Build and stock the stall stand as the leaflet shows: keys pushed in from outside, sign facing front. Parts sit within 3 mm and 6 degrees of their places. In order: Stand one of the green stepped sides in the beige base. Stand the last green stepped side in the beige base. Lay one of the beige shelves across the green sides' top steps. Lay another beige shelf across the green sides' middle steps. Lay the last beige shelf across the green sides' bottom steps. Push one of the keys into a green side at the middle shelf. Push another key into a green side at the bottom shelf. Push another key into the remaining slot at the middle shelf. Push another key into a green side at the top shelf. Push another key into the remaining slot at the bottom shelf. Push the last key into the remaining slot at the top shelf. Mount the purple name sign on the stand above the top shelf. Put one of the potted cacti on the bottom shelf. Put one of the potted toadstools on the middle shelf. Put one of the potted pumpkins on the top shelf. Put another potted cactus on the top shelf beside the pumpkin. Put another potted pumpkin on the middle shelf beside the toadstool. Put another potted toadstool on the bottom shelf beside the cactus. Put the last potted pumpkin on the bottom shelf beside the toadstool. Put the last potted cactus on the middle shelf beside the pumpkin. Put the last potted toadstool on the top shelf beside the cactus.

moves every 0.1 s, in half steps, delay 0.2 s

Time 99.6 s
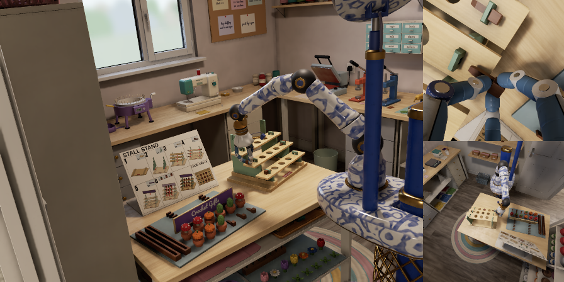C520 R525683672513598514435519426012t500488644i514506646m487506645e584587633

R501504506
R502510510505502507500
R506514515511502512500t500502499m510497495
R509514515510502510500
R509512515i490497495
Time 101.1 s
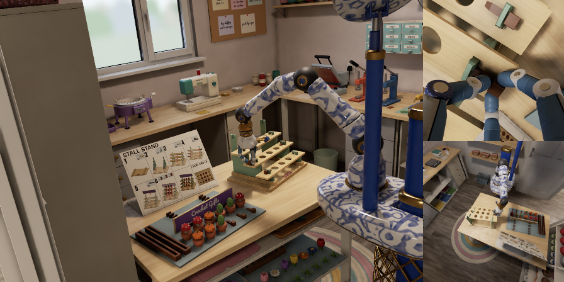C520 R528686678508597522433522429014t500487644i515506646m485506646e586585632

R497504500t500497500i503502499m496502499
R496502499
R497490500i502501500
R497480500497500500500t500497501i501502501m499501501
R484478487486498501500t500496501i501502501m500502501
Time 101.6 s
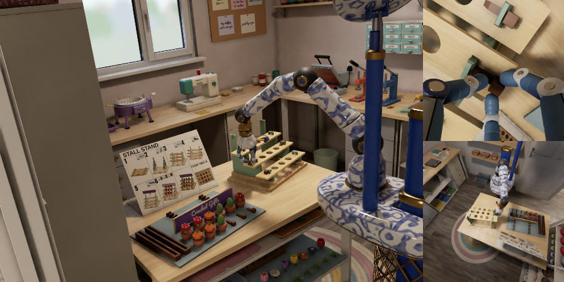C520 R528686677508597522433522429021t500484644i518507645m482508645e586585632

R467486474476498501500i501502501m500502501e482516501
R462498467480498499500t500497501i501502501m500502501
R467512468t500498501
R482520481t500498501
R494526495i500501500
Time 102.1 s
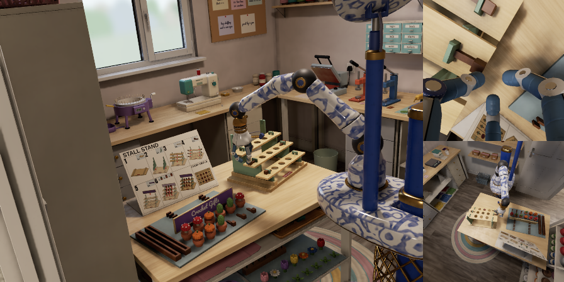C520 R521682671508599510434513426027t500479646i519510646m481510646e584587633

R499518502
hold
hold
hold
R505504507
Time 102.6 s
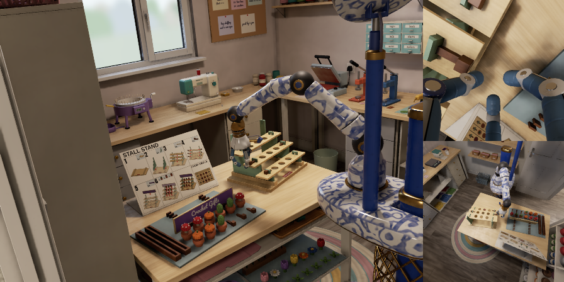C520 R519685669508599510434513426028t500478646i519511646m481511646e582589633

R508506509498500499500
R511504514
R512504517
R513502518
R513502518
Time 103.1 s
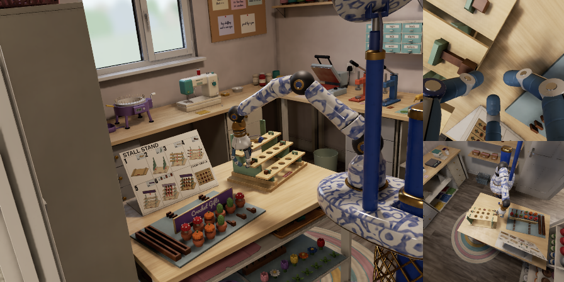C520 R521686670508599509434512426028t500478646i519511646m481511646e583589634

R513502518
R513504518
R510504516
R507502513
R504502508
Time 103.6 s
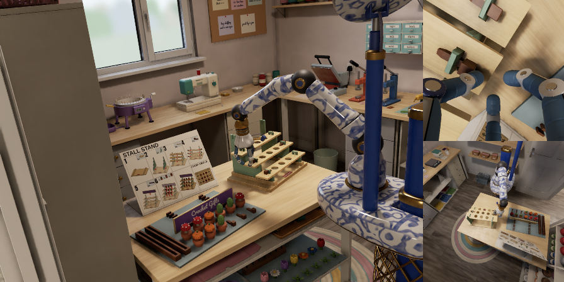C520 R525686674508599509434512426028t500478646i519511646m481511646e584588635

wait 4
R500504503
hold
hold
R502504504
hold
R500502500
R489490486499496502500
R476484466499490504500
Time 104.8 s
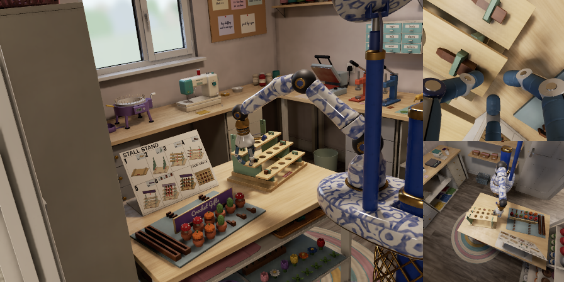C520 R525686675508599509434513426028t500478646i519511646m481511646e585588636

R468498438501470506500
R465518415501450508500t500501500i499499500m501499500
R466532403501440508500t500503499i496498498m504498498
R470536401504440508500t500501500i499499500m501500500
R473532396507440508500t500502500i497499499m503498499
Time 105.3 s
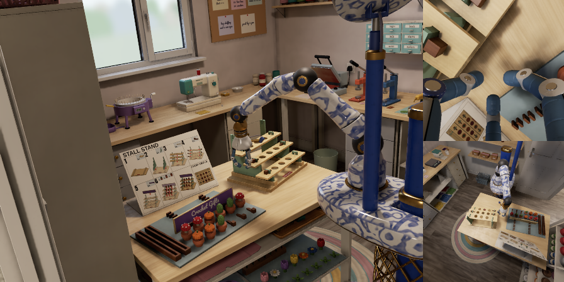C520 R519685662502599511451510414028t500478646i519511646m481511646e585585631

R477526394509438508500t500500501i501501501m499501501
R483520391511438506500t500502499i497499499m503498499
R486518391510440503500t500499500i501501501m499501501
R491522390513440500500i501500501
R497528392514442499500
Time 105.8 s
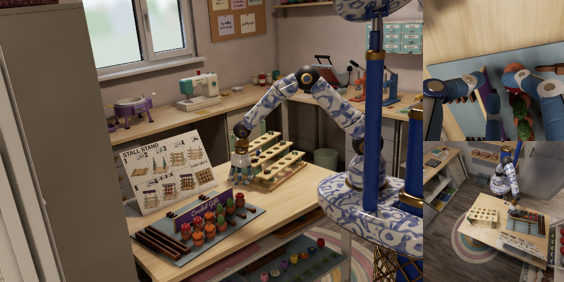C520 R511692634489598515504516401023t500480646i517510646m483510646e585582621

R505536396514442496500
R510542405513446493500
R509548435511462493500
R505548468505480497500
R502532491
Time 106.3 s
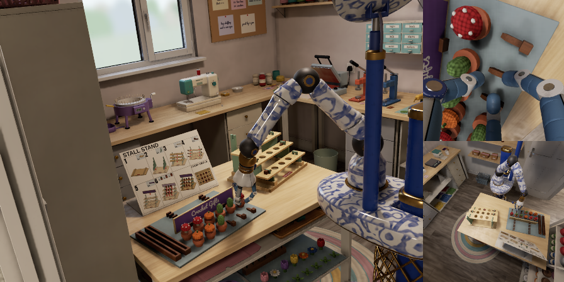C520 R511699608483597519550526417025t500479646i518510647m483510647e580582608

R502514501500498500500
hold
hold
hold
hold
